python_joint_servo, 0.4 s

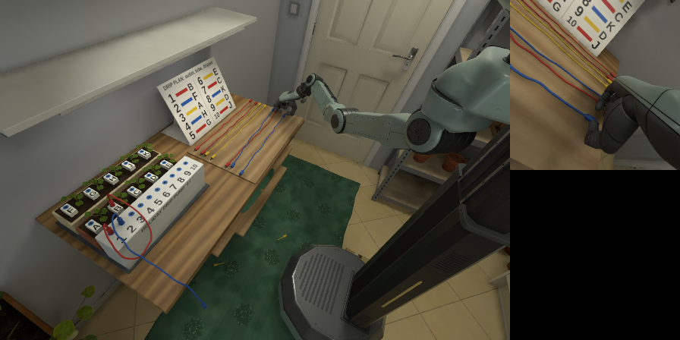R joints 50 53 42 27 -69 -55, 647 -526 824, 0 -7 -100, 100 0 0, 13, tips 22 34 129, 23 80 131, 8 52 89, -13 49 80. Torso joints 561. Base. Camera 278 675 1613, 27 -64 -72, -88 -47 9
arm.servo_j([0.872, 0.925, 0.738, 0.470, -1.209, -0.965])
arm.gripper.move(0.013)
arm.move_thumb(0.022, 0.034, 0.129)
arm.move_index(0.023, 0.080, 0.131)
arm.move_middle(0.008, 0.052, 0.089)
arm.move_ring(-0.013, 0.049, 0.080)
torso.move(0.561)
base.move(0.000, 0.000, 0.000)

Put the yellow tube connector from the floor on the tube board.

arm.servo_j([0.863, 0.878, 1.020, 0.438, -1.418, -0.850])
arm.move_thumb(0.022, 0.033, 0.129)
arm.move_index(0.023, 0.079, 0.130)
arm.move_middle(0.008, 0.052, 0.090)
arm.move_ring(-0.013, 0.049, 0.079)
